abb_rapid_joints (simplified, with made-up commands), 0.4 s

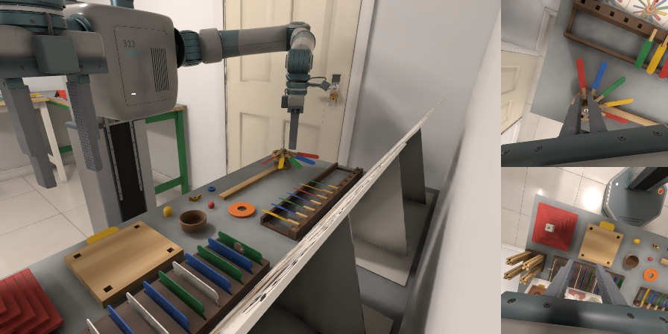R joints 122 76 -110 125 -77 95 -132, 443 -420 213, 0 0 -100, 0 100 0, 50. L joints 102 46 -110 120 -89 75 93, 518 223 83, 0 0 -100, 34 -94 0, 14. Torso joints 659. Base. Camera 809 -586 356, -45 81 -39, 87 49 2
T_ROB_R: MoveAbsJ [122.3,75.7,-110.1,124.5,-77.5,94.8,-131.9], v10, fine, tool0;
T_ROB_R: g_MoveTo 49.7;
T_ROB_L: MoveAbsJ [101.5,45.8,-110.5,120.1,-89.2,75.5,92.8], v10, fine, tool0;
T_ROB_L: g_MoveTo 13.8;
Set_torso [658.8];
Set_base [0.0,0.0,0.0];

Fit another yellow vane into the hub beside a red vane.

T_ROB_R: MoveAbsJ [122.2,75.6,-110.1,124.4,-77.6,94.7,-132.0], v10, fine, tool0;
T_ROB_L: MoveAbsJ [103.0,37.2,-106.1,109.3,-82.9,79.0,81.6], v200, fine, tool0;
T_ROB_L: g_MoveTo 16.8;
Set_base [0.0,-0.1,0.0];
